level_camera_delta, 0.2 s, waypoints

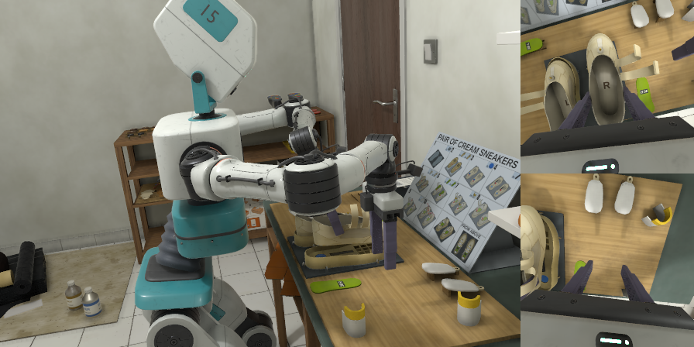R 235 506 925, 0 100 0, 11 0 -99, 68. L 157 507 1129, 28 96 1, 3 0 -100, 72. Base. Camera 635, -3 29 96, 99 10 0

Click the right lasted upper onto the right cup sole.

R500500500 L482507494500489501490 B500500500
